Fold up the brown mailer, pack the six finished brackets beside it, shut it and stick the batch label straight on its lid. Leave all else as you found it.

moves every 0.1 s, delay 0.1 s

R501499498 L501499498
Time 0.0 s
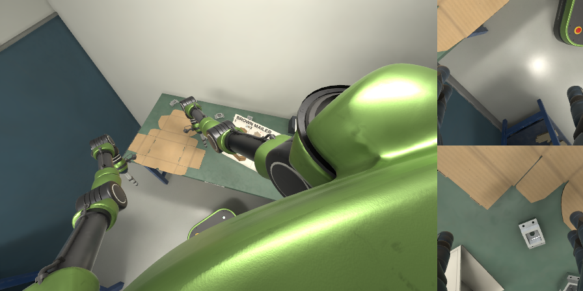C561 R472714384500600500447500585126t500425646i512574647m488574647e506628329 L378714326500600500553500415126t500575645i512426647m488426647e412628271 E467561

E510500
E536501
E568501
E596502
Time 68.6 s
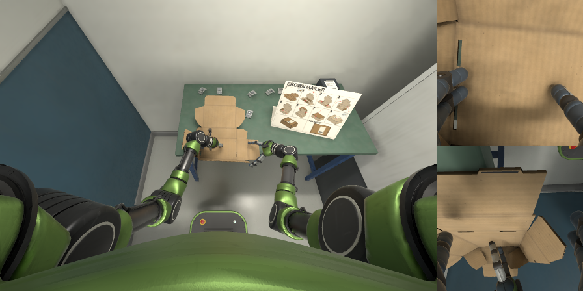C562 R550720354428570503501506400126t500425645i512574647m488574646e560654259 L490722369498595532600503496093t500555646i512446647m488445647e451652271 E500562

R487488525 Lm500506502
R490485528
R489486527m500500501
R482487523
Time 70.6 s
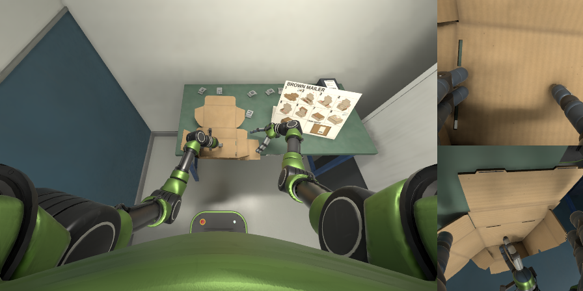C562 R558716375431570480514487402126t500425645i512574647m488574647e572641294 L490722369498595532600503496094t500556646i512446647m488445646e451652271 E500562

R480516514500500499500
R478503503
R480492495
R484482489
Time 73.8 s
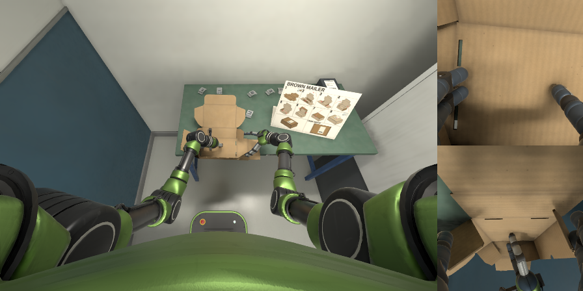C562 R545716370428569502502505400126t500425646i512574647m488575646e562651272 L490722369498595532600503496093t500556646i512446647m488445646e451652271 E500562

R472497507500501500500
R471497499m500498501
R471497492
R476499489
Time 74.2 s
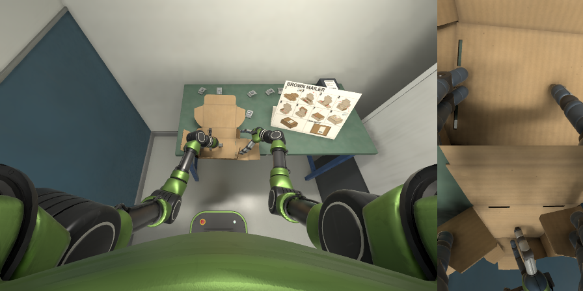C562 R536714372428569503501505400126t500424646i512574647m488574646e560651273 L490722369498595532600504496093t500556646i512446647m488445647e451652271 E500562

R484501490t500501500
R502502493 Lm500509502
R526503496
R536503498t500501500 Lm500509501
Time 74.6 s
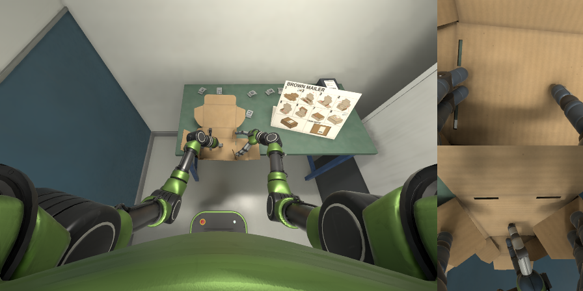C562 R533714369428569503501505400126t500425645i512574647m488573647e558652269 L490722369498595532600504496093t500556646i512446647m488445647e451652271 E500562

R527502500
Rm500501500
hold
Rt500499500
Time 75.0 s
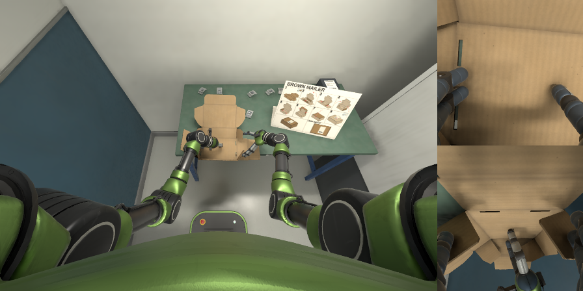C562 R541715368428569503501505400126t500426645i512574647m488574647e560652269 L490722369498595532600503496094t500556646i512446647m488445646e451652271 E500562

hold
Lt500501500m500508502
hold
R501501501
hold
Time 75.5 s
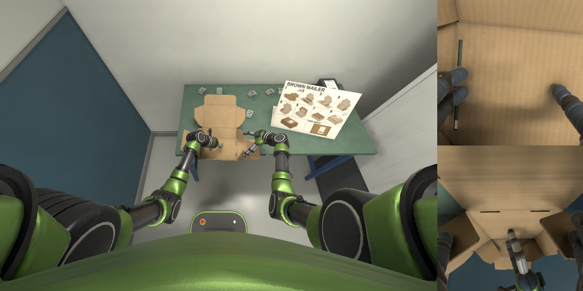C562 R541715368428569503501505400126t500424645i512574647m488574647e561652269 L490722369498595532600504496094t500556645i512446647m488445646e451652271 E500562

hold
R500501502
hold
hold
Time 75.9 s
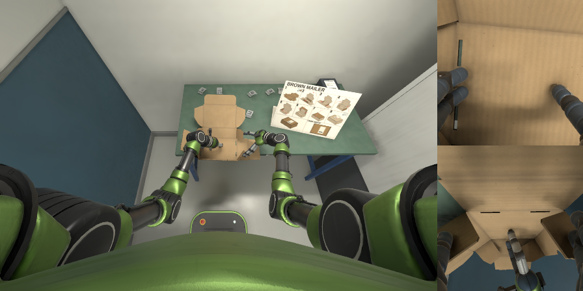C562 R541715368428569503501505400126t500424645i512574647m488574647e561652269 L490722369498595532600504496094t500556645i512446647m488445646e451652271 E500562

hold
R506495500t500503500i500499500m500498500 Lt500501501
R513489500t500511504i500492503m500492503 Lm500509503
R518485500501499499500t500524506i500482505m500482505
R517484502502497498500t500527506i500478505m500479505
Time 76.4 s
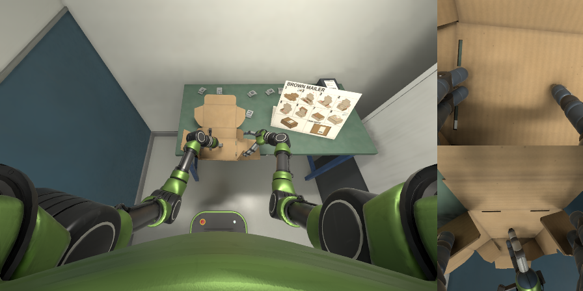C562 R543713368428569503501505400126t500428646i512572647m488572647e561652269 L490722369498595532600503496093t500556646i512446647m488445646e451652271 E500562

R511486505504492495500t500496497i500501498m500502498
R505487509507487492500t500488495i500507496m500508496 Lt500501500
R501488510508483490500t500486494i500509495m500510495 Lm500509502
R499489510509481489500t500497497i500502497m500503497
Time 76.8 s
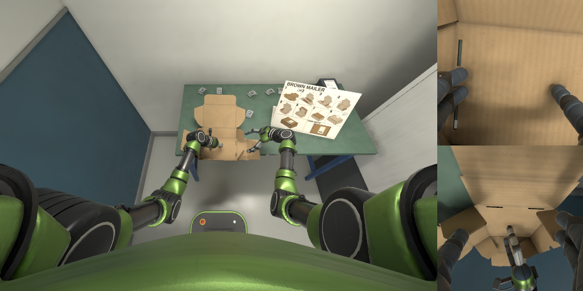C562 R548708369431573501509510401108t500438648i512562649m488563649e562652271 L490722369498595532600504496093t500556646i512446647m488445647e451652271 E500562

R499488511509481489500t500502499i500498499m500499499
R499489510510481489500t500504500i500495500m500496500 Lt500501500
R499488511510481490500t500505500i500495500m500495500
R498489510509481489500t500505500i500495500 Lm500509501
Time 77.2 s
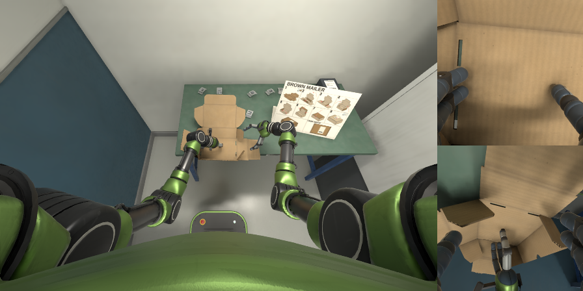C562 R548704372442582495532518407110t500436646i512562646m488565647e563650277 L490722369498595532600504496093t500556646i512446647m488445647e451652271 E500562

R498488510509481489500t500504500i500496500m500496500 Lt500501500
R498488510509482489500t500504500i500495500m500496500
R498488510510482489500t500504500m500496500
R498489510510482489500t500505500i500494500m500496500
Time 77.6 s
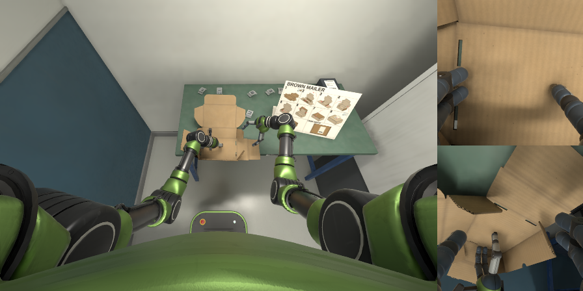C562 R548700375455589493555522419100t500442646i512557646m488559647e563648281 L490722369498595532600503496094t500556645i512446647m488445646e451652271 E500562

R495492509509481489500t500505500m500495500
R492493510509481489500t500505500i500494500m500495500
R489495510509481490500t500505500m500495500
R488495510510481490500t500505500i500495500m500495500
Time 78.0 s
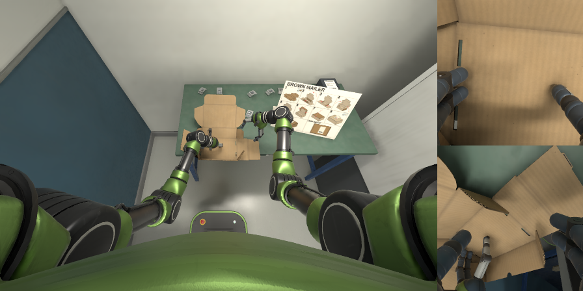C562 R547697378469595495574521436088t500447646i512551646m488554647e562647285 L490722369498595532600503496094t500556645i512446647m488445646e451652271 E500562

R488495510510481489500t500504500m500495500
R488495510510482489500t500505500i500495500m500495500 Lm500509503
R488496509509482489500t500504500m500495500
R488496509509482489500t500505500i500495500m500495500 Lt500500501
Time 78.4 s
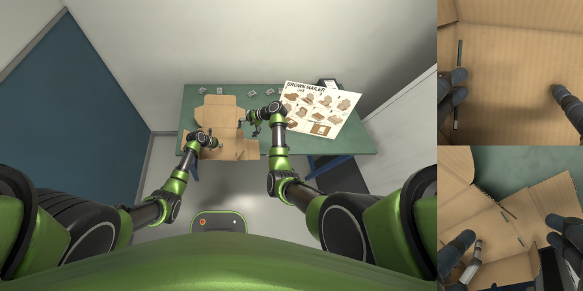C562 R543695382482598501588517456078t500453646i512546646m488548647e560645288 L490722369498595532600503496094t500556645i512446647m488445646e451652271 E500562

R489496509509481489500t500504500i500496500m500495500 Lm500510503
R489496509510481489500t500505500i500495500m500495500
R489496509510481489500t500504500i500496500m500495500 Lm500510502
R489496509509483490500t500501500i500499500m500499500
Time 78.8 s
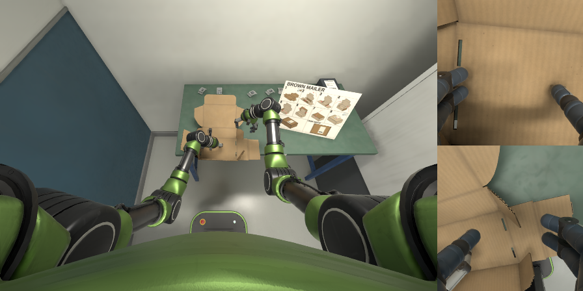C562 R540694385494599509597508479067t500458646i512541646m488543647e557644290 L490722369498595532600504496093t500556646i512446647m488445647e451652271 E500562

R492497506506488493500t500508499i500494500m500494500
Rt500501500i500499500m500497500
Rt500507499i500495500m500494500
R500501501t500498500i500501500m500499500
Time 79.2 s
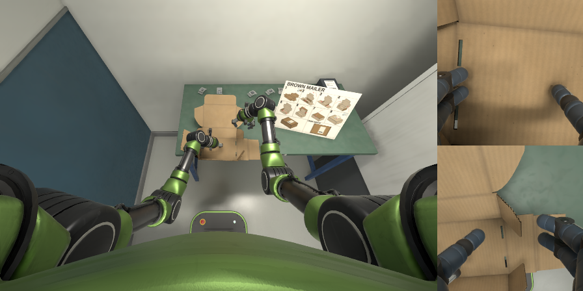C562 R537692387501598517600500495058t500463645i512537646m488538647e555644291 L490722369498595532600504496093t500556646i512446647m488445647e451652271 E500562

Rm500501500
hold
R500506502
R500515504
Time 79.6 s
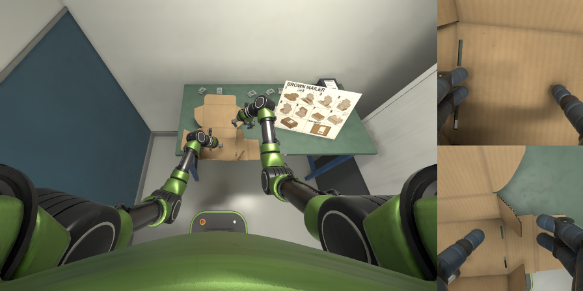C562 R537692387501598517600500495059t500462645i512537646m488538647e555644291 L490722369498595532600504496093t500556646i512446647m488445647e451652271 E500562

R500523505 Lt500500499
R500527506
R500528506
R500528506 Lt500500501
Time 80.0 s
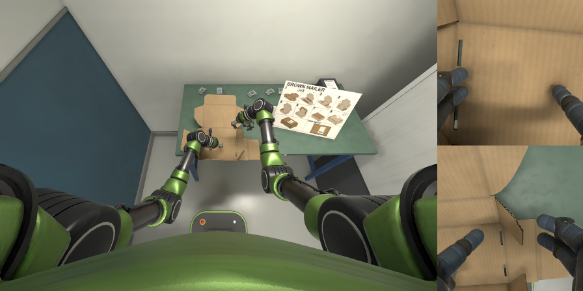C562 R537700388501599517600500495059t500462645i512538646m488538647e555644292 L490722369497595532600504496094t500556645i512446647m488445647e451652271 E500562

R500525505t500502500i500498500m500498500 Lm500510502
R500520504t500507500i500495500m500495500
R500514503t500502500i500499500m500498500 Lt500500501
R500510502t500512498i500491499m500491499
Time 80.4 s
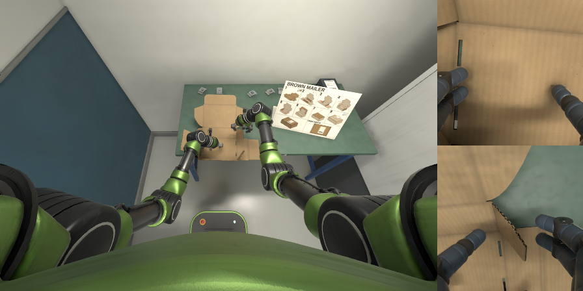C562 R537708390501599517600500495053t500465645i512535646m488536647e555642294 L490722369498595532600504496093t500556645i512446647m488445647e451652271 E500562

R500508502t500502500i500497500m500497500
R500507502t500507499i500494499m500494499
R500506502t500497501i500500501m500500501
hold
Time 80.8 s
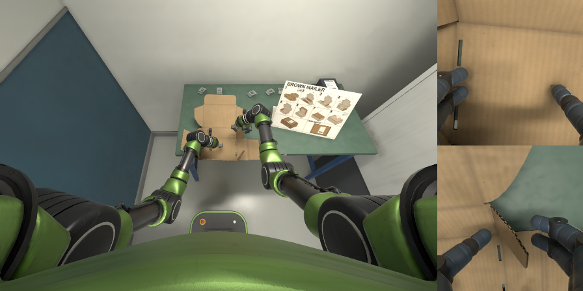C562 R537710390501598517600500495042t500471645i512530646m488530646e555642295 L490722369498595532600504496093t500556645i512446647m488445647e451652271 E500562

hold
hold
Rt500505501i500495500m500494500 Lt500499501m500510501
Rt500505500
Rt500505500i500494500m500494500
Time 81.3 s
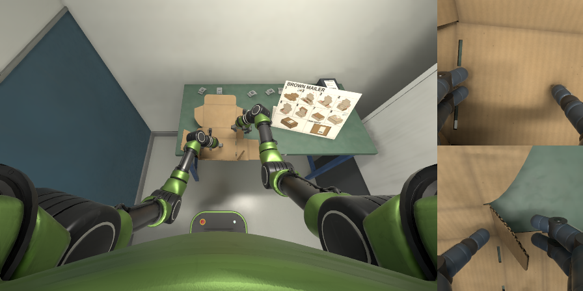C562 R537711391501598517600500495042t500470646i512529647m488529647e555642295 L490722369498595532600503496093t500556645i512446647m488445646e451652271 E500562

Rt500506500i500494500m500494500
Rt500505500i500494500m500494500 Lm500510502
Rt500505500i500494500m500494500
Rt500505500i500494500m500494500
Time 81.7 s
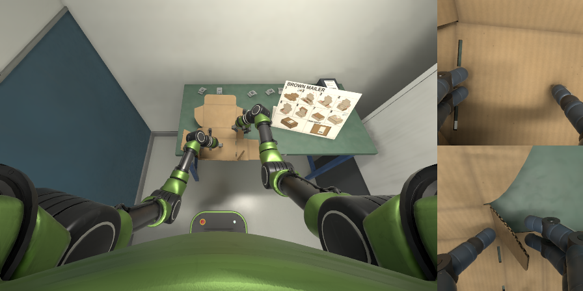C562 R537711390501598517600500495030t500476646i512523647m488523647e555642295 L490722369499595532600503496094t500556646i512446647m488445646e451652271 E500562

Rt500505500i500494500m500494500
Rt500505500i500494500m500494500 Lm500511503
Rt500505500i500494500m500494500
Rt500505500i500494500m500494500 Lt500499500
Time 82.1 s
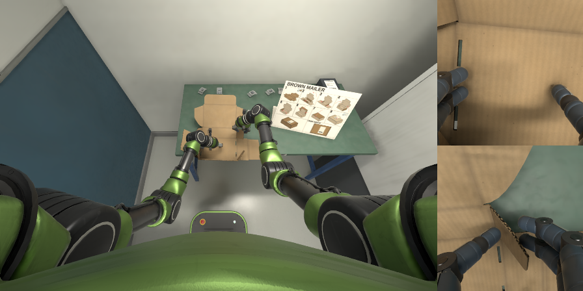C562 R537711390501598517600500495018t500482646i512516647m488516647e555642295 L490722369499595532600503496094t500556646i512446647m488445646e451652271 E500562

Rt500505500i500494500m500493500
Rt500505500i500494500m500493500
Rt500505500i500494500m500493499
Rt500501499i500499499m500497498
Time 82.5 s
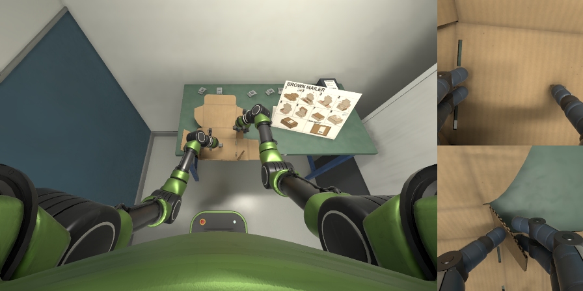C562 R537711390501598517600500495005t500487646i512509647m488510648e555642295 L490722369498595532600504496093t500556645i512446647m488445646e451652271 E500562

Rt500512494i500492495m500489494
Rt500523487i500484491m500480490
Rt500530481i500479488m500475486 Lt500499501
Rt500528483i500482491
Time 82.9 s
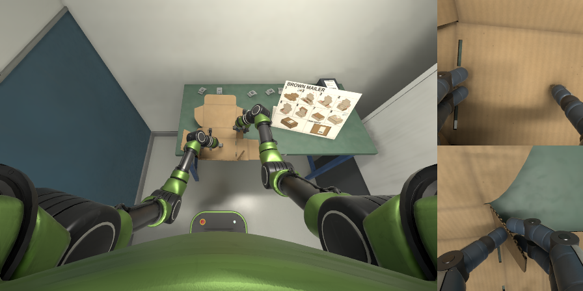C562 R537711390501598517600500495000t500489645i512504644m488508647e555642295 L490722369498595532600504496093t500556645i512446647m488445646e451652271 E500562

Rt500527484i500483491
R499498499501500499500
R496497496
R492495494502500498500
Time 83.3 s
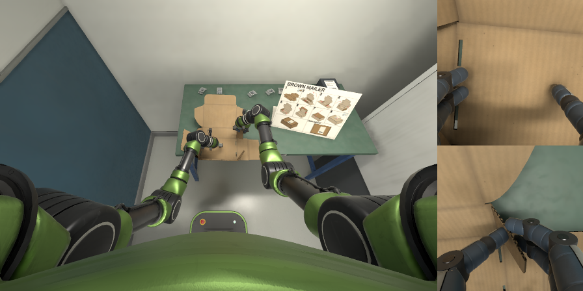C562 R537711390501598517600500495000t500490644i512503644m488507646e555642295 L490722369498595532600504496094t500556645i512446647m488445647e451652271 E500562

R490495492502500497500
R489495491504500496500
R490496488506500495500
R491497486508500494500i500482490m500479488
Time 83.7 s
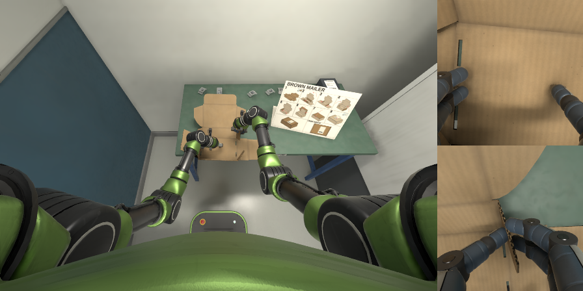C562 R534710388504598520600497496000t500491644i512503644m488505646e553644290 L490722369498595532600504496093t500556646i512446647m488445647e451652271 E500562

R494498484510499495500
R496500486508499497500 Lm500512502
R498503490505499499500t500525485i500480489
R498505495
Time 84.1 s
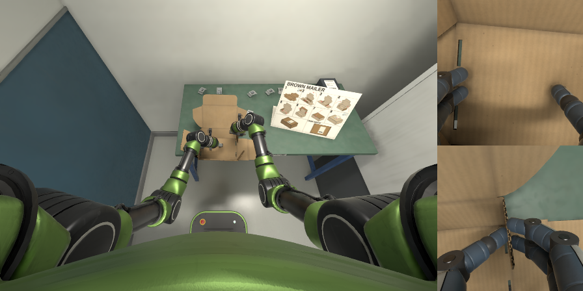C562 R532709383510595531600491495000t500491644i512505645m488505646e552649280 L490722369498595532600504496093t500556646i512446647m488445647e451652271 E500562

R498507498
R499508499
hold
Rt500524486i500478488
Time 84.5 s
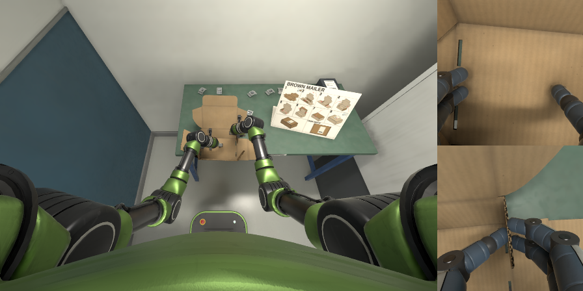C562 R532710383510594534599491495000t500492643i512505645m488505646e552650278 L490722370498595532600504496093t500556646i512446647m488445647e451652271 E500562

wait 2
R499508498 L499500498
R499510498 L500486498
R499510498 L501471499
Rt500525485i500480490m500479488 L500458500t500501500i500501500m500502500
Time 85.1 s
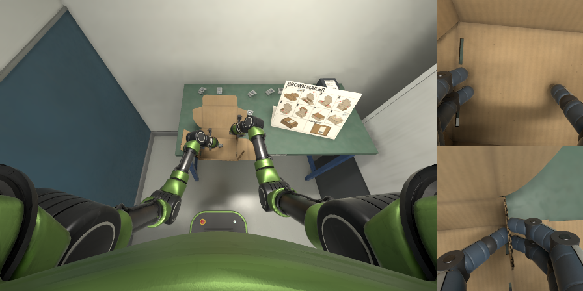C562 R532710383510594534600491495000t500492643i512505645m488505645e552649277 L490719368498595531600503495088t500555646i512446647m488455648e451652269 E500562

L493453497t500499500m500494499
L484452494t500498499i500503500m500494498
L474450493t500498500m500498499
L467449492t500491500i500509500m500509499
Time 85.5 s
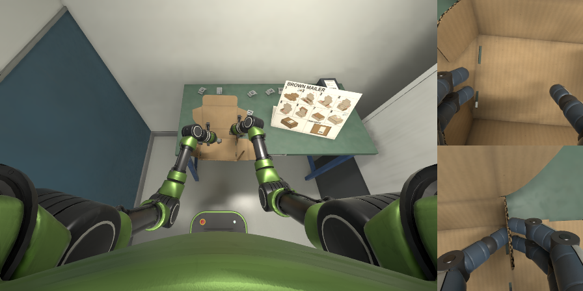C562 R532710383510594534600491495000t500492643i512506645m488505645e552650278 L487704367499595532600503495088t500554646i512447647m488450647e449653267 E500562

L463448492t500498500i500502500m500501500
L462450491499499500500t500489500i500508501m500507500
L468464492497496496500t500501500i500499500m500496500
L475480492494492490500
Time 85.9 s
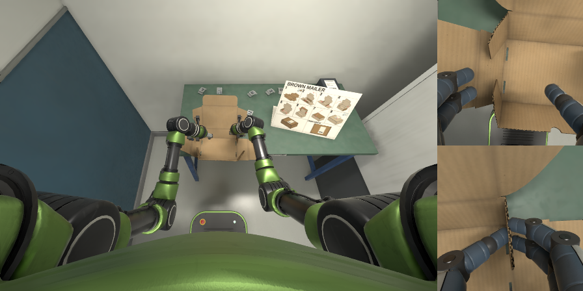C562 R532710383510594534600491495000t500492643i512506645m488505645e552650278 L475687365499595532600502496075t500547646i512453647m488456647e447653265 E500562

L481494493492489486500
L483500493492487483500t500501500i500499500m500498500
L484504493492487483500
L484504493491486482500
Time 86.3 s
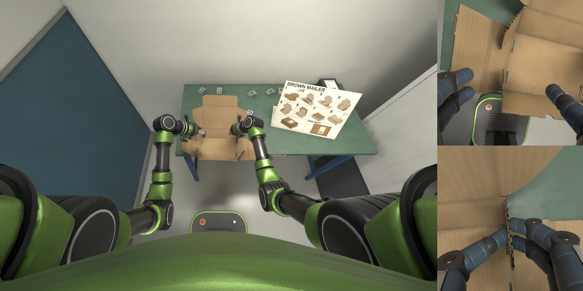C562 R532710383510594534600491495000t500492643i512506645m488505645e552650278 L468684362512596524599486509081t500550646i512452647m488452647e445653264 E500562

L484504493491486482500
L484504493491486482500t500501500
L485505492492487482500t500497500i500503500m500503500
L485504492492487482500t500501500i500500499m500499500
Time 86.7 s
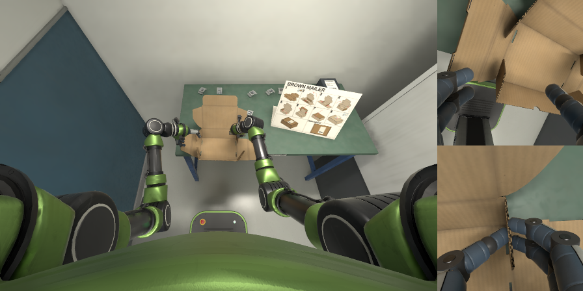C562 R532710383510594534599491495000t500492643i512506645m488505645e552650278 L463685360529594517590467527081t500550646i512452647m488452647e443654262 E500562

L485505492492487482500t500496500i500504500m500503500
L485504492492487483500t500501500i500501500m500500499
L485505493492487483500t500500499i500499500
L485505492492486483500m500499500
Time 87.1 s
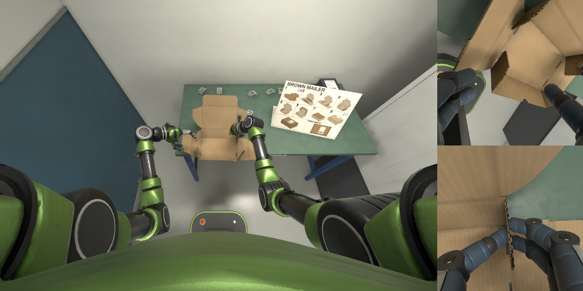C562 R532710383510594534599491495000t500492643i512506645m488505645e552650278 L458687357548587514574452546077t500548646i512454646m488453646e442654258 E500562

L485505492491486482500
L485505492491486482500i500499500
L486505492492487482500i500500501
L486505492492487482500
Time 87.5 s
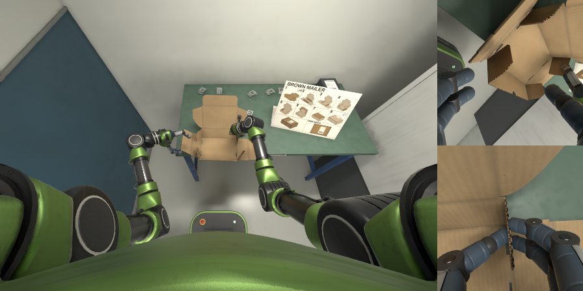C562 R532710383510594534599491495000t500492643i512506645m488505645e552650278 L453688354562578514557444561079t500548645i512452646m488452647e442654256 E500562

L486505492492487483500i500501500
L485505491492487483500t500499501i500500499
L485505491492487483500i500501500m500501500
L486506491491486482500t500499500
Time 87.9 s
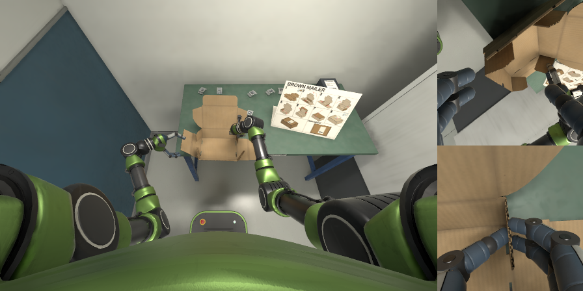C562 R532710383510594534599491495000t500492643i512506645m488505645e552649278 L449690352574565517534441573078t500548645i512453646m488452647e442655254 E500562

L486506491491486482500
L487506491492487482500
L487506491492487482500
L489508492493487482500t500501500
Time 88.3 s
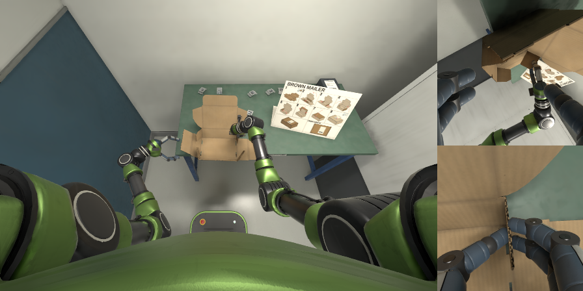C562 R532710383510594534599491495000t500492643i512506645m488505645e552649278 L443692349584548525506446584077t500547645i512453647m488453647e443655251 E500562

L495517494496489481500
L503527497501491480500i500499500m500499500
L509534499504492479500t500501500
L511537500505492478500t500501500i500498500
